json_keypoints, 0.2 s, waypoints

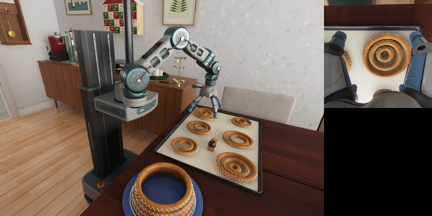R 443 287 54, 0 0 -100, 67 74 0, 160, tips 0 -108 148, 108 0 148, 0 108 148, -108 0 148. Base. Camera 684 -660 478, -46 78 -41, 85 52 4
{"arm": {"points": [443.4, 287.7, 174.0, 382.7, 220.2, 54.4, 503.4, 354.3, 53.6], "thumb": [0.0, -108.4, 148.1], "index": [108.1, 0.0, 147.9], "middle": [0.0, 108.3, 148.1], "ring": [-108.1, 0.0, 148.0]}, "base": [0.0, 0.0, 0.000]}

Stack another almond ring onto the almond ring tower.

{"arm": {"points": [439.8, 313.9, 151.2, 379.9, 246.4, 31.2, 500.2, 380.9, 31.2], "thumb": [0.0, -108.3, 148.5], "index": [108.6, 0.0, 148.0], "middle": [0.0, 108.4, 148.0], "ring": [-108.8, 0.0, 148.0]}, "base": [0.1, 0.0, -0.001]}
